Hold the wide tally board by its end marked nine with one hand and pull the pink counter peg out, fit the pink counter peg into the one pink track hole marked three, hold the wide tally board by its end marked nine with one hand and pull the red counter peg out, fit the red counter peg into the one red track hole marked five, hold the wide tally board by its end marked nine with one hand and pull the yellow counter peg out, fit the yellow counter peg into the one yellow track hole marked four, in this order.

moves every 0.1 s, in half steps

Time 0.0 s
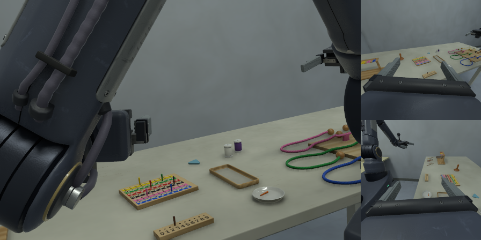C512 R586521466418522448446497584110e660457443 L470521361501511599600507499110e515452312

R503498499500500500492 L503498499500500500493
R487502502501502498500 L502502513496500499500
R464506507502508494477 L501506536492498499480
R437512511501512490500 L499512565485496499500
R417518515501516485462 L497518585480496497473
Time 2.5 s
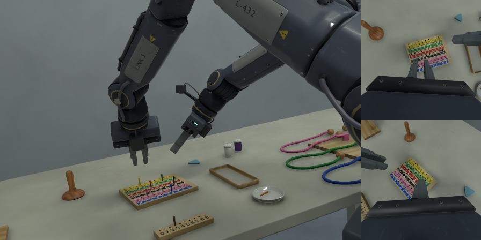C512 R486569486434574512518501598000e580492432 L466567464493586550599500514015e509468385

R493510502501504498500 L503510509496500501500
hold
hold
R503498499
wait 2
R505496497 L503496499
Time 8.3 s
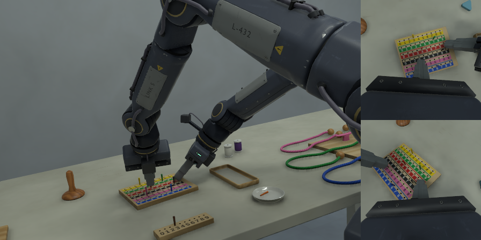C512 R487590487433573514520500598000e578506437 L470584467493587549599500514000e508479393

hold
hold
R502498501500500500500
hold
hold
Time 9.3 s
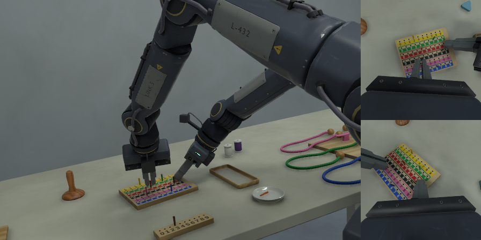C512 R486590487434574514520500598000e578506436 L469583467493587549599500514012e508478392

R509522492 L491486495
R509528492 L485490493
R509532491497498495500 L487494494
R511534491 L489498494
hold
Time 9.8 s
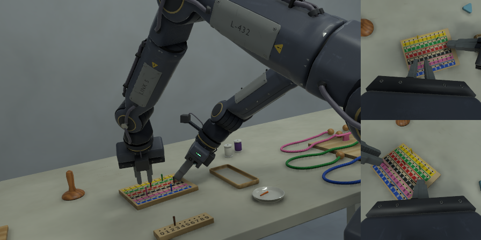C512 R486590487433573514520499598000e578506437 L466581466493586550599500514016e506478390

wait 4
L500498500
hold
hold
hold
L502506501
L503512499
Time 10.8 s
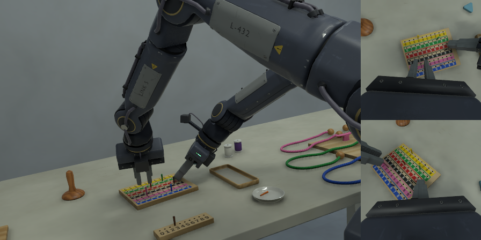C512 R486590487433573514520499598000e578506437 L466582466493586550599500514016e506478391

L503518499
L503520499
L502518501
L502512501
hold
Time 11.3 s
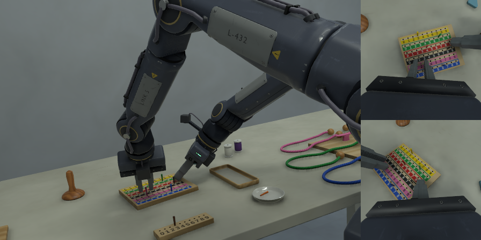C512 R486590487433573514520499598000e578506437 L466586466493586550599500514016e505481391

hold
L501498498500498500484
hold
hold
hold
hold
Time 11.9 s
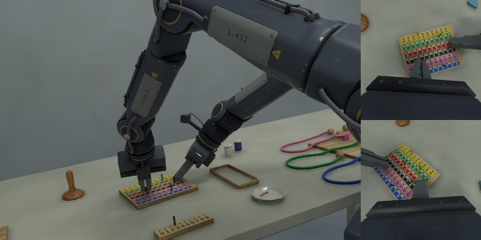C512 R486590487433573514520499598000e578506437 L466586466493586550599500515003e505481391

hold
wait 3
L500498500499500502500
hold
hold
L498498499
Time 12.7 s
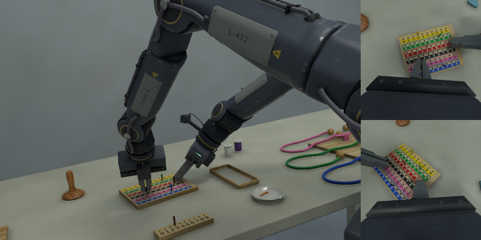C512 R486590487433573514520499598000e578506437 L466586466493587549599500515003e505481392

L498494499
L498492499
L500490500
L506490502
L515490507
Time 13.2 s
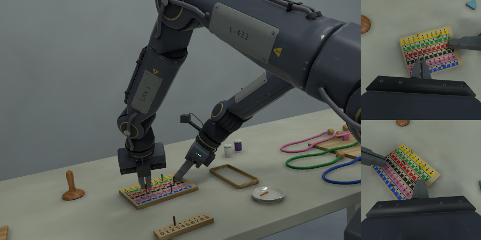C512 R486590487433573514520499598000e578506437 L467584466492586550599500515003e506480391

L518494508
L516500508
R509534491 L511504504
L506506502
L502506501
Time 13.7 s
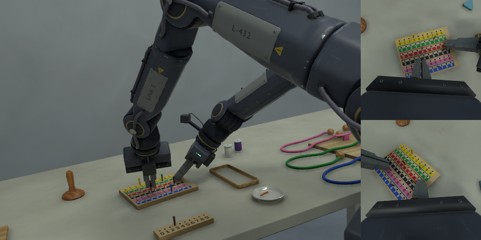C512 R486590487433573514520499598000e578506437 L470585467492587549599500515003e507480393

hold
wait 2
L503500499
hold
L503502499
L502504501
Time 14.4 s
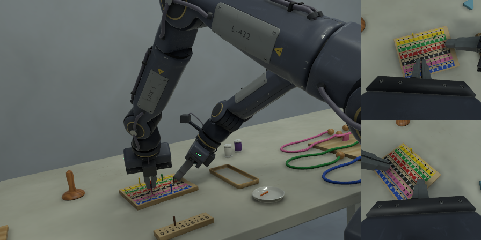C512 R486590487433573514520499598000e578506437 L470586467492587550599500515003e507480393

L502506501
L500506500
L500506500
hold
hold
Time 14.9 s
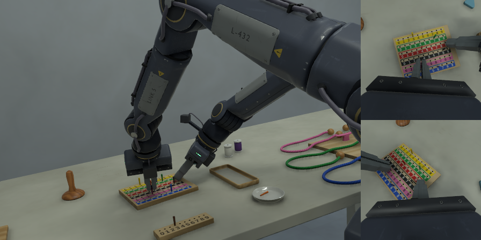C512 R486590487433573514520499598000e578506437 L470587467492587550599500515003e507481393

hold
L500508500
L500512500
L500512500
L501512498
hold
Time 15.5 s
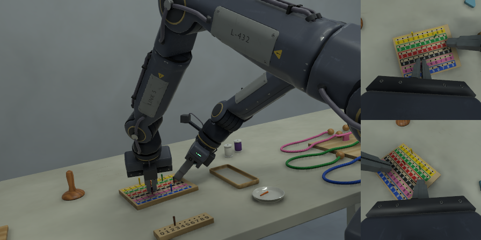C512 R486590487433573514520499598000e578506437 L470588467492586550599501515003e506482393

hold
L501506498
R511534493 L501500498498500499512
hold
R511536493
hold
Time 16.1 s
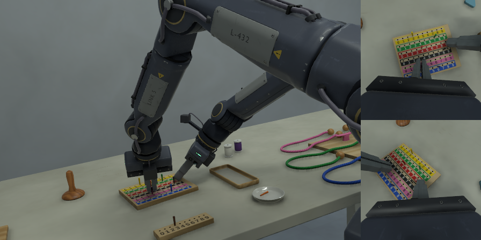C512 R486590487433573514520499598000e578506437 L470588467492586550599500515009e506482393

hold
hold
L502496501
L502490501
L502482501
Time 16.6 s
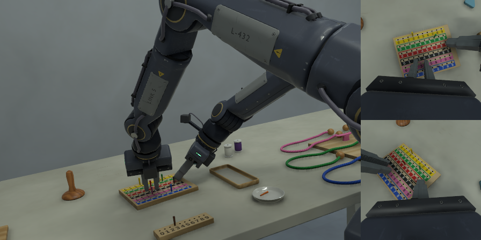C512 R486590487433573514520499598000e578506437 L470586467492587549599500515015e507481393

L501476504
L499476510
L496482524
L494492538
L496500545
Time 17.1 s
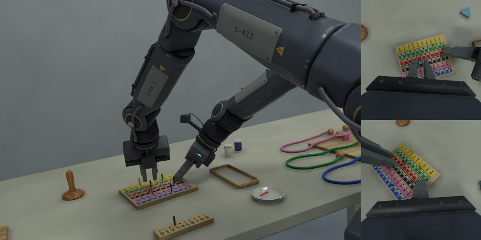C512 R486590487433573514520499598000e578506437 L469582474493587549599500515015e510481396

L494506542
L495514528
L498520512
L499518504
L500514500
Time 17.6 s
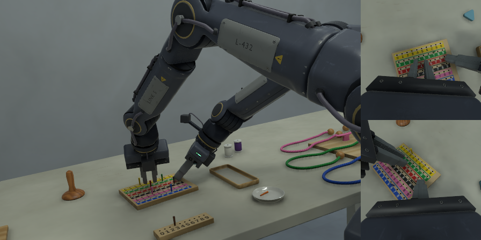C512 R486590487433573514520499598000e578506437 L468587479493587549599500515015e510488401

L500510500
L500506500
L500504500
hold
hold
L503498499500500500485
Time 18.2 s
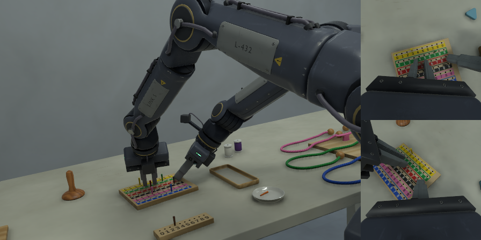C512 R486590487433573514520499598000e578506437 L468588479492587550599500515015e510489401

hold
hold
hold
L500500500
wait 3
L500496500
L500492500
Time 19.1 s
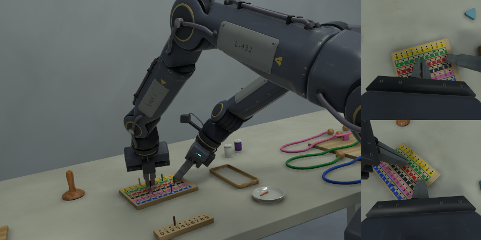C512 R486590487433573514520499598000e578506437 L468588479493587549599500515003e510489401

L500484500
L500478500
L507482504
L513490506
L516496508
